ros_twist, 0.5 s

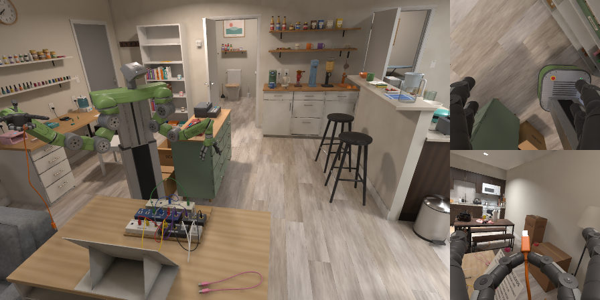R 468 -600 1454, 98 20 4, 19 -96 18, 126, tips 18 -84 143, 18 82 143, -18 10 146, -18 -8 146. L 363 385 945, 0 0 -100, 0 -100 0, 126, tips 18 74 147, 18 -74 147, -18 -74 147, -18 74 147. Base. Camera 1796 -487 1775, -74 52 -43, 59 81 -4

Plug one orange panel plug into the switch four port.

right_twist: {linear: {x: 0.041, y: -0.008, z: -0.092}, angular: {x: 0.12, y: 0.36, z: 0.77}}
right_gripper: {position: 0.126}
right_thumb: {thumb_x: 0.000, thumb_y: 0.000, thumb_z: 0.000}
right_index: {index_x: 0.000, index_y: 0.000, index_z: 0.000}
right_middle: {middle_x: 0.000, middle_y: 0.000, middle_z: 0.000}
right_ring: {ring_x: 0.000, ring_y: 0.000, ring_z: 0.000}
left_twist: {linear: {x: 0.000, y: 0.000, z: 0.000}, angular: {x: 0.00, y: 0.00, z: 0.00}}
left_gripper: {position: 0.126}
left_thumb: {thumb_x: 0.000, thumb_y: 0.000, thumb_z: 0.000}
left_index: {index_x: 0.000, index_y: 0.000, index_z: 0.000}
left_middle: {middle_x: 0.000, middle_y: 0.000, middle_z: 0.000}
left_ring: {ring_x: 0.000, ring_y: 0.000, ring_z: 0.000}
cmd_vel: {linear: {x: 0.000, y: 0.000}, angular: {z: 0.000}}
